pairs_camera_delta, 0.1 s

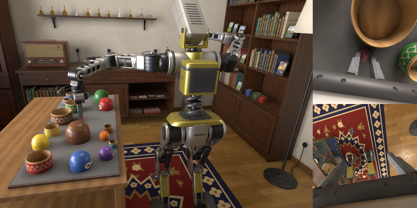R 256 -296 1510, -3 93 36, 98 -4 19, 110. L -411 48 1130, -3 93 36, -43 -34 84, 24. Camera 519, 3 -93 -36

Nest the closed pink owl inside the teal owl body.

R: position x=-2 y=-1 z=-1 rotation rx=+0.0 ry=+0.0 rz=-0.1 | L: position x=+0 y=+3 z=+2 rotation rx=+0.5 ry=+0.1 rz=-0.2 grip=+15
